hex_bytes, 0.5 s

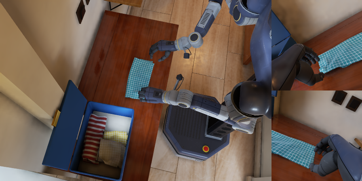R 135 1165 664, -42 88 -20, -90 -37 25, 35, tips 15 22 124, 21 71 125, 4 72 125, -13 72 122, -28 74 109. L 83 1166 449, -26 94 23, 94 30 -17, 34, tips 15 -22 124, 21 -71 125, 4 -71 126, -13 -72 122, -28 -74 109. Base. Camera 1233, 2 93 37, 100 -2 0

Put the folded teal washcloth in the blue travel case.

80D80476582C823801A3A80080080080080080080080080080080080080080080081B7FE7787BC7F580AA4F800800800800800800800800800800800800800800800800800800
